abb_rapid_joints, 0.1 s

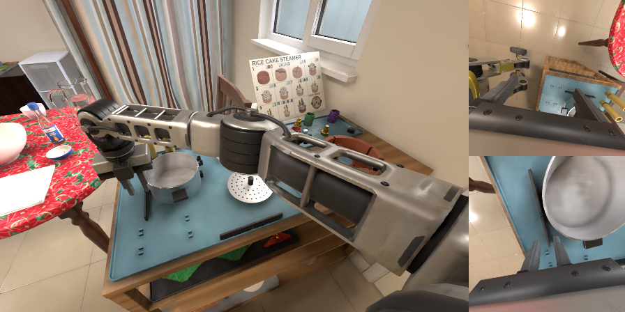R joints 81 -13 -82 43 -103 90 -123, 513 87 91, 0 0 -100, -3 -100 0, 26. L joints 143 60 -123 123 -61 89 -36, 332 241 273, 0 0 -100, 100 -4 0, 110. Torso joints 376. Base. Head -22 40. Camera 119 -31 478, 71 -28 -65, -37 -93 0
T_ROB_R: MoveAbsJ [80.5,-12.8,-82.1,42.8,-103.4,90.1,-123.3], vmax, fine, tool0;
T_ROB_R: g_MoveTo 26.0;
T_ROB_L: MoveAbsJ [143.4,59.6,-123.1,123.5,-61.2,89.5,-36.5], vmax, fine, tool0;
T_ROB_L: g_MoveTo 110.0;
Set_torso [375.9];
Set_base [0.0,0.0,0.0];
Set_head [-21.5,40.3];

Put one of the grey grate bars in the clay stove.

T_ROB_R: MoveAbsJ [77.0,-14.4,-84.2,39.1,-104.8,85.9,-124.9], vmax, fine, tool0;
